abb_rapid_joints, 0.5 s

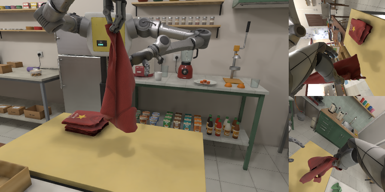R joints 86 17 -36 70 77 -85 -8, 717 111 502, 0 0 -100, 31 95 0, 0, tips 17 42 135, 26 53 135, 8 54 136, -11 51 132. L joints 34 78 -57 138 33 -24 -27, 552 186 309, 79 -14 -59, 18 98 1, 83, tips 11 -2 134, 25 -101 136, 6 -101 136, -12 -101 131. Torso joints 849. Base. Camera 1389 186 472, -95 5 -31, 4 100 2
T_ROB_R: MoveAbsJ [86.0,16.5,-36.5,69.8,76.8,-85.3,-8.0], vmax, fine, tool0;
T_ROB_R: g_MoveTo 0.0;
T_ROB_R: Set_thumb [17.1,42.2,134.9];
T_ROB_R: Set_index [25.9,53.3,135.4];
T_ROB_R: Set_middle [8.1,53.6,136.5];
T_ROB_R: Set_ring [-11.4,51.3,131.5];
T_ROB_L: MoveAbsJ [34.1,77.6,-56.5,138.4,32.6,-23.5,-27.5], vmax, fine, tool0;
T_ROB_L: g_MoveTo 82.8;
T_ROB_L: Set_thumb [10.5,-1.5,134.1];
T_ROB_L: Set_index [24.6,-100.5,135.5];
T_ROB_L: Set_middle [6.3,-100.6,135.7];
T_ROB_L: Set_ring [-11.5,-100.8,131.2];
Set_torso [849.1];
Set_base [0.0,0.0,0.0];

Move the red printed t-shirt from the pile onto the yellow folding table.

T_ROB_R: Set_thumb [21.8,76.9,118.0];
T_ROB_R: Set_index [19.9,34.6,126.4];
T_ROB_R: Set_middle [5.4,41.0,129.8];
T_ROB_R: Set_ring [-11.4,51.5,131.5];
T_ROB_L: MoveAbsJ [25.6,70.4,-51.1,135.4,20.5,-24.5,-26.8], vmax, fine, tool0;
T_ROB_L: g_MoveTo 82.4;
T_ROB_L: Set_thumb [10.9,-2.1,134.1];
T_ROB_L: Set_index [24.6,-99.9,135.5];
T_ROB_L: Set_middle [6.3,-100.7,135.7];
T_ROB_L: Set_ring [-11.5,-100.6,131.1];
